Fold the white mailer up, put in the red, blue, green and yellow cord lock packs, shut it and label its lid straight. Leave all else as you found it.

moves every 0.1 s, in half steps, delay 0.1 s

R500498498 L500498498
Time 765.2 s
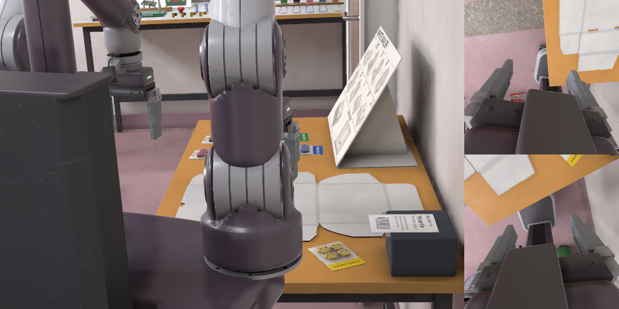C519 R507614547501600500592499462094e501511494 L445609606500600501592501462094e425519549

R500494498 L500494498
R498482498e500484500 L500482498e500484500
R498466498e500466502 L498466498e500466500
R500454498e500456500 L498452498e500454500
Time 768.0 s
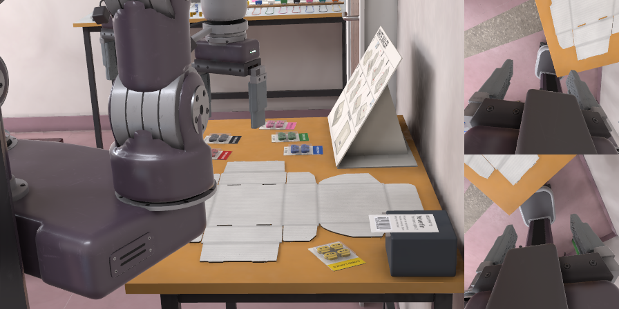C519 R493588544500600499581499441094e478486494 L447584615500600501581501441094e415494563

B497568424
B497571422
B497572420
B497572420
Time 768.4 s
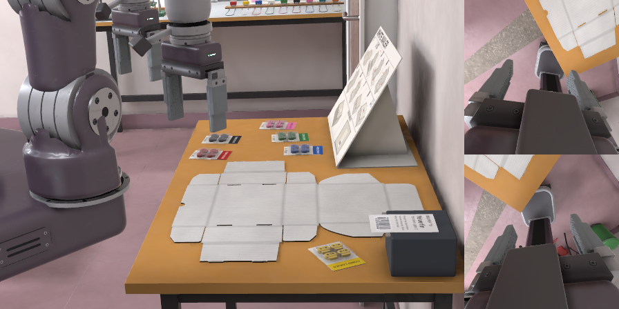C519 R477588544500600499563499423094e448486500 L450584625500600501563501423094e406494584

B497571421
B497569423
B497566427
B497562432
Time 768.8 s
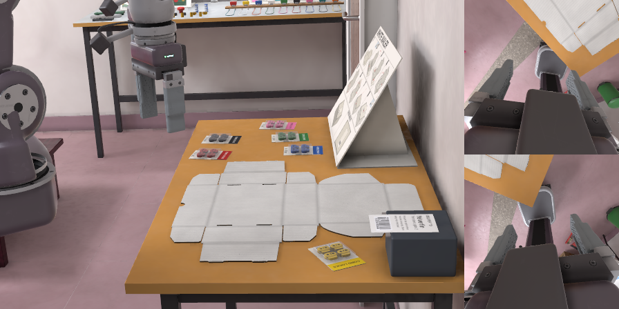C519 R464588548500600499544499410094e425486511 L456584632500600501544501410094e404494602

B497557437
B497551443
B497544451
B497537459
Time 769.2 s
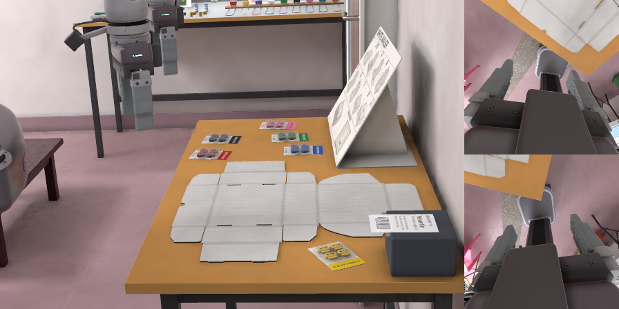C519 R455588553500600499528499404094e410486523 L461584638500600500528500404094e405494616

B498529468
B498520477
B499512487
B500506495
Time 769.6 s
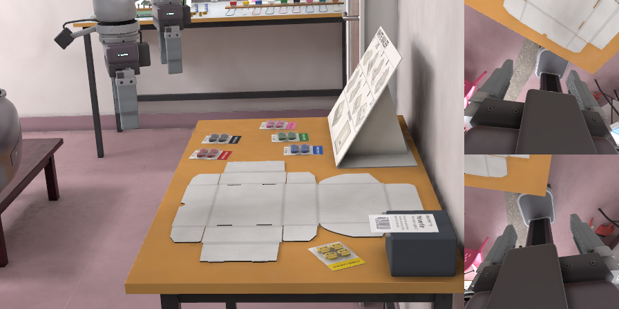C519 R451588555500600499521499402094e405486528 L464584639500600500521500402094e406494622

B504507496
B508515491
B514525485
B519534481
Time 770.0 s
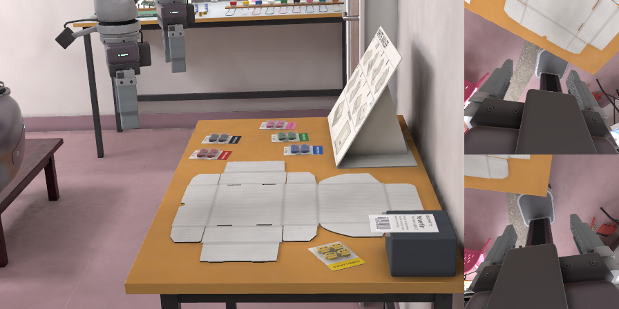C519 R452588556500600500519500402094e405486532 L466584640500600501519501402094e408494625

B523542476
B526549472
B529554469
B532558467
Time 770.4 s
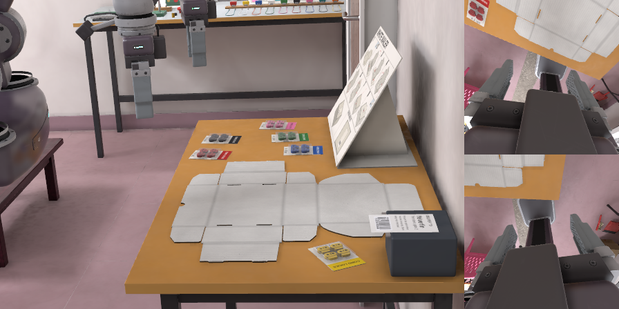C519 R458588571500600499512499401094e408486548 L478584654500600501512501401094e418494641

B533560466
B533560465
B533559465
B532556467
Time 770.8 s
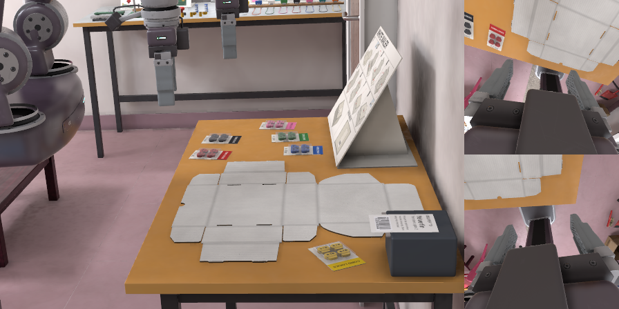C519 R468588592500600499500499400094e417486576 L498584672500600500500500400094e438494667

B529552470
B525547473
B521540477
B517531482
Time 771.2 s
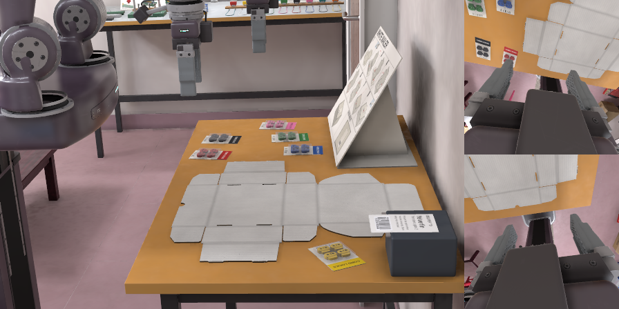C519 R477588604500600499493499400094e423486590 L512584682500600500493500400094e450494680

B513522487
B507513493
hold
hold
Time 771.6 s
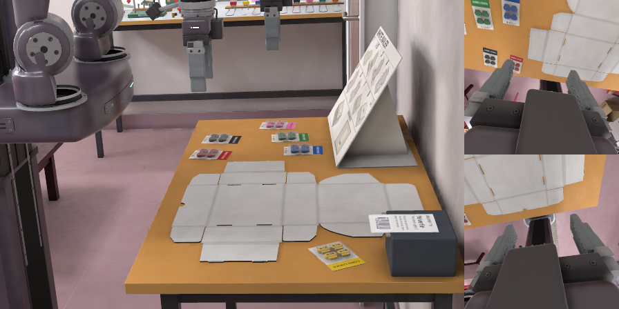C519 R481588609500600499490499401094e428486599 L519584685500600500490500401094e458494687

hold
hold
hold
hold
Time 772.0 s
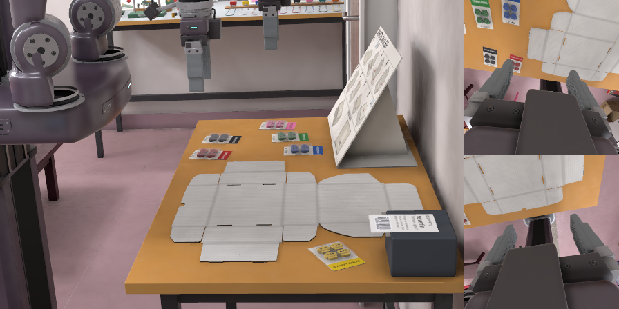C519 R480588609500600499490499401094e428486599 L518584685500600501490501401094e458494687

hold
hold
R528536481500502498492 L506540489498496500492
R561576465502506498484 L518584481496494499484
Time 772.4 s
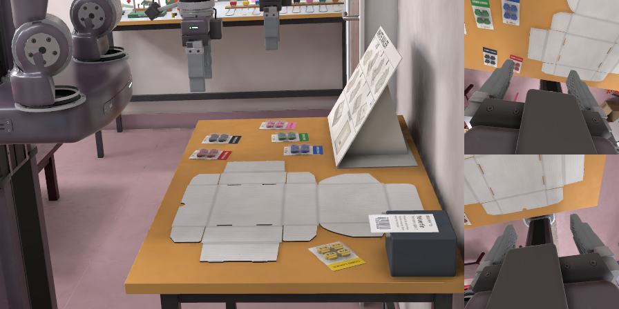C519 R481589609500600499490499401094e428486599 L519585685501600500490500400094e458494687

R581594456504508499500 L526606478496492499500
R584596454504508499492 L526606478496492499475
R579594456505506497500 L523604476494492499500
R575594455505506495492 L521604475494492499466
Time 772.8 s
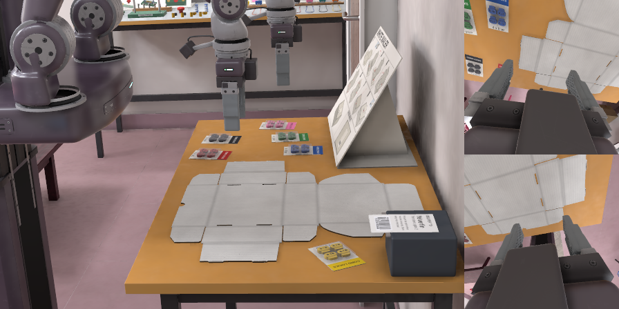C519 R497609600499600503485502401070e450496597 L524607680500600497496497400092e470503686

R575592455503508494500 L520606477494492497500
R575594455503508496493 L522608478494492497494
R575596457505506497500 L520608479494494499500
R570596462505506495497 L518604481496494497500
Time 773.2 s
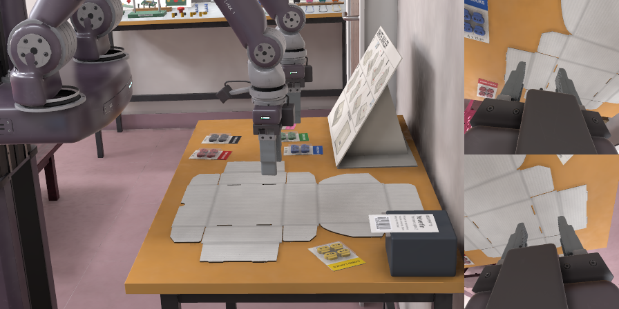C519 R513629590500600506480506402055e469513591 L529630675500600493501493400054e482519684

R554592469503504494500 L511592486496494497500
R536586480503504494500 L504576491496496497500
R518564491 L499552494496498497500
R506540499 L498530498496500497497
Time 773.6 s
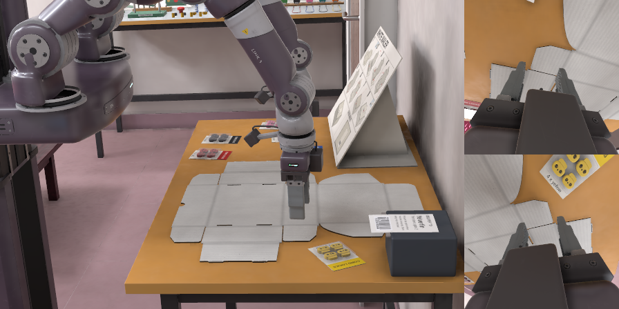C519 R524649585502600509477510403052e481533586 L532648673500600491504491401054e490535682

R500518500500500498500 L498512500
hold
hold
hold
hold
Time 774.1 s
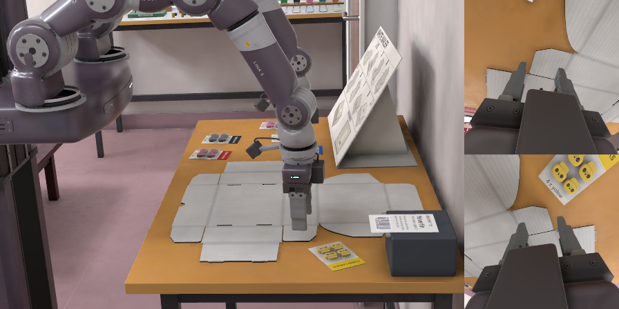C519 R524652585503600510477510403052e482538585 L532651672501599490504490401051e491538682

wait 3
R498498502 L498496500
R496496501
hold
R498498500
hold
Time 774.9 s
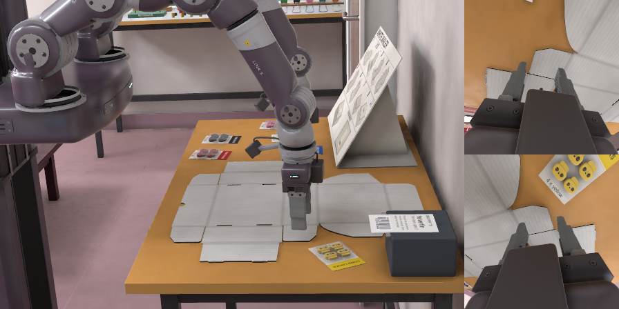C519 R524652585503600510477510403052e482538585 L532651672501599490504490401051e491538682

R498502502 L498502500
R495520505504500499500 L498516500496500499500
R491538506509500498500 L498532498492500499500
R493538505502500498500 L500536498498500500500
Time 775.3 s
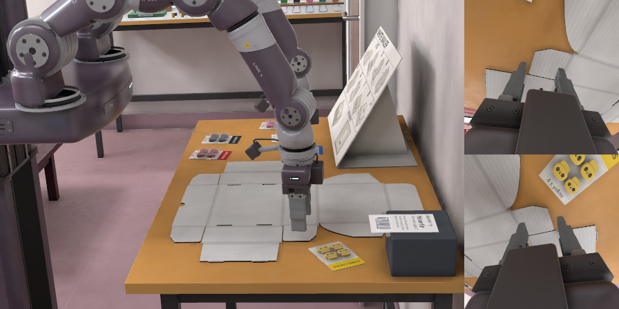C519 R523655586503599512477512404052e483541585 L532653672501599488504488401051e492541683

R498530502496500499500 L498530498504500501500
R498520502496500501500 L498520498506500501500
R497512504 L496512497
R499506508 L497504495
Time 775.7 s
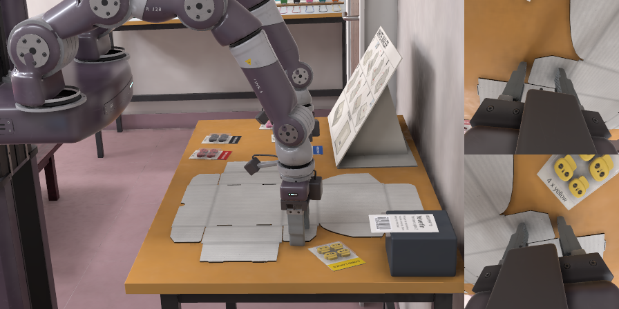C519 R523661586503599510477511403052e484545586 L532659672501599490504490401051e493545682

R498504512 L496504491
R499504514 L496502487
R499504514502500500500 L496502487
R500500512505500507500 L498498489497500508500
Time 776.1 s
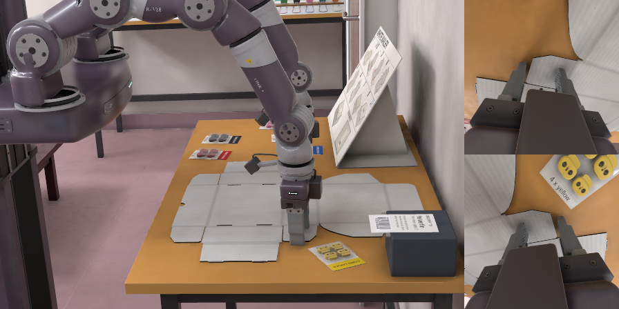C519 R523661587502600509477510403053e484545587 L532659670501600491504491401052e493545681

R499496508508498514500 L497494493495502515500
R499492508507490516500 L497490493497510518500
R496488509507482516500 L495486493497518518500
R494484511510478514500 L492486490493522515500
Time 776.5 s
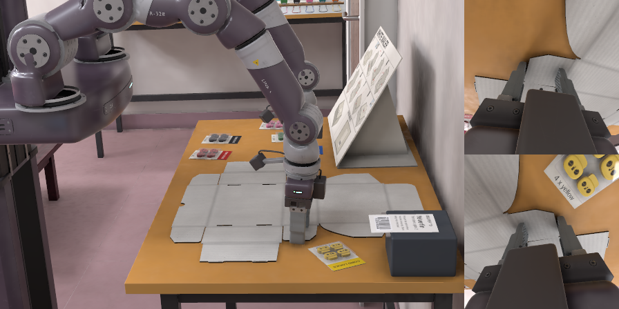C519 R523661588494599511479510403053e485547587 L532658670492599490502491400053e494547680

R494482511513476508500 L492484490488524512500
R494484511515480505500 L492484490486520508500
R496484511514486501500 L494484491487514504500
R498486512514492499500 L496486489486506501500
